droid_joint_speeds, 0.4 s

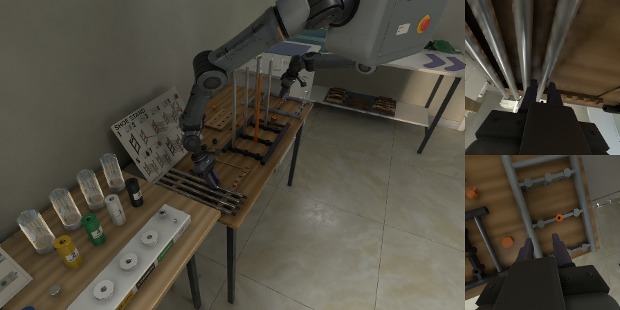R joints 23 14 -25 64 -21 -59 18, 596 -217 138, 36 -5 -93, 38 -90 19, 40. L joints 46 44 -116 48 -50 28 130, 242 447 35, -44 -25 -86, 50 -87 0, 24. Torso joints 625. Base. Camera -514 846 862, 66 -42 -62, -54 -84 0

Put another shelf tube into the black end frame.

[0.00, 0.00, 0.00, 0.00, 0.00, 0.00, 0.00, 0.58, -0.07, -0.03, 0.03, -0.04, 0.07, -0.02, 0.01, 1.00, 0.000, 0.000, 0.000, 0.000]
